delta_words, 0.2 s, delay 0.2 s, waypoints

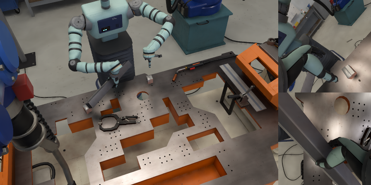R -296 1312 1278, -72 62 31, 54 78 -31, 43, tips 14 18 104, 17 73 105, 4 73 106. L -10 1231 1385, 0 100 0, 22 0 -98, 75, tips 13 4 104, 18 -83 106, 3 -83 105. Base. Camera 1435, -5 75 66, 100 6 0

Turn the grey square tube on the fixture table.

R left 2 up 5 away 1 ccw 12 close 15t503537484i500466492m500479495 L away 1 tipaway 0 close 1t500500500m500501500 B500499500
